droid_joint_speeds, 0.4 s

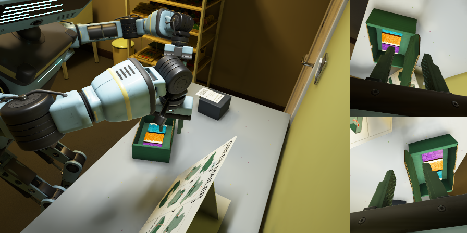R joints 141 29 -98 67 -66 91 -51, 624 -185 214, 0 21 -98, -100 2 0, 44. L joints 123 33 -71 74 -74 92 -47, 609 154 201, -1 -45 -89, 100 -1 -1, 44. Torso joints 339. Base. Camera 659 -756 705, -3 79 -62, 99 10 7

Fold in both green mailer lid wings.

[0.00, -0.02, 0.00, -0.02, 0.00, 0.00, 0.00, 0.60, -0.05, -0.04, 0.04, -0.19, 0.03, -0.05, -0.15, 0.60, 0.000, 0.000, 0.000, 0.000]
